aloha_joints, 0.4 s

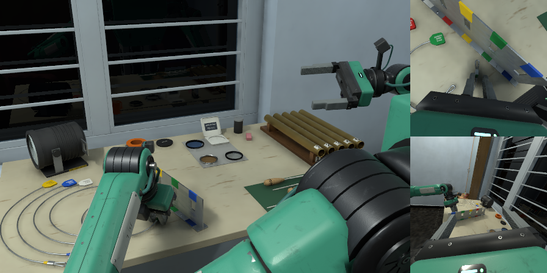R joints 36 19 -20 127 -110 61 -33, 527 -14 276, 36 93 -7, 86 -30 41, 110. L joints 11 57 -6 120 -112 81 -10, 527 362 17, 39 -32 -87, -64 -77 -1, 19. Torso joints 569. Camera -188 532 528, 85 -34 -40, -37 -93 0
[0.187, 0.987, -0.097, 2.087, -1.951, 1.421, -0.178, 0.17, 0.632, 0.340, -0.350, 2.213, -1.914, 1.063, -0.583, 1.00, 0.569]

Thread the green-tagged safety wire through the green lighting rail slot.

[0.189, 1.033, -0.057, 2.020, -1.758, 1.458, -0.487, 0.27, 0.631, 0.340, -0.351, 2.214, -1.914, 1.062, -0.583, 1.00, 0.569]
